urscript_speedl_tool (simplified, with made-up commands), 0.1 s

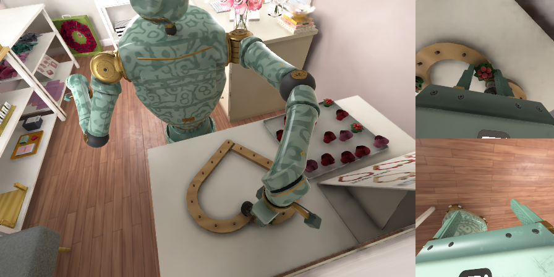R -657 700 808, -9 98 16, -50 -18 85, 110. L 134 578 184, 0 100 0, -80 0 -60, 45. Base. Camera 1398, -5 77 64, 100 6 0

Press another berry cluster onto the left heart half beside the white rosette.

right: speedl(in_tool([0.000, 0.000, 0.000, 0.00, 0.00, 0.00]), a=5)
right: rq_move(0)
left: speedl(in_tool([-0.009, 0.001, -0.022, -0.04, 0.03, 0.00]), a=5)
left: rq_move(120)
set_base([0.000, 0.000, 0.00])
